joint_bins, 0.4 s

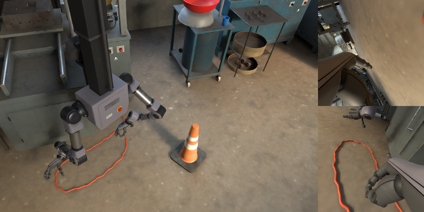R joints -53 18 100 -110 42 104, 57 -166 241, -22 17 -96, 70 71 -4, 13, tips 21 51 119, 21 59 125, 5 101 130, -15 95 125, -37 91 108. L joints -16 11 86 127 98 -150, 145 449 233, -79 51 -33, -58 -81 14, 96, tips 15 12 123, 26 -105 124, 5 -106 125, -16 -106 122, -40 -102 103. Torso joints 23. Base. Camera -993 642 2003, 44 -53 -72, -75 -66 4

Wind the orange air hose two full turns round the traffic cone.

127 129 128 129 127 127 0 128 128 128 128 128 128 128 113 127 129 113 128 131 116 129 127 128 129 128 128 128 255 128 128 128 128 128 128 128 128 128 128 128 128 128 128 128 128 125 127 125
